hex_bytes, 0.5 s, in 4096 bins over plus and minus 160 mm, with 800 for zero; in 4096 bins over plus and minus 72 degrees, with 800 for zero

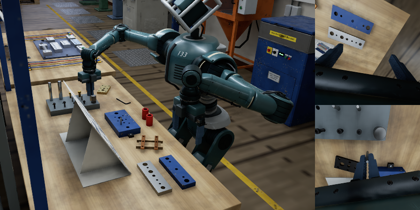R -324 698 1567, -1 100 0, 76 1 65, 7. L 122 570 971, 0 100 0, 59 0 -81, 110. Base. Camera 809, 2 43 90, 100 -4 0

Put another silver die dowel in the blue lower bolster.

16A95585D8027FA69DFFF800800800800800800000800800800
